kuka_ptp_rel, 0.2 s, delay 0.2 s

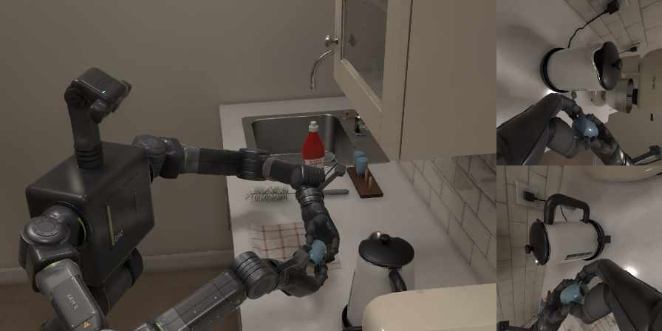R joints 72 37 -64 96 91 -46 121, 544 14 1100, 0 100 0, 57 0 -82, 30, tips 16 23 124, 24 68 125, 6 68 125, -10 43 56, -22 42 51. L joints 66 44 -56 97 97 -48 108, 543 48 1099, -2 -100 0, -64 1 77, 30, tips 15 -23 124, 24 -69 125, 6 -68 125, -10 -43 56, -22 -42 51. Torso joints 308. Base. Camera 814 -1042 1875, -33 83 -45, 94 35 -4

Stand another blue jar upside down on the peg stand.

R: GRIP(15.2)
R: SET_thumb({thumb_x -1.0, thumb_y -4.3, thumb_z 1.7})
R: SET_index({index_x 0.1, index_y 1.8, index_z 0.5})
R: SET_middle({middle_x 0.0, middle_y 1.8, middle_z 0.2})
L: GRIP(15.5)
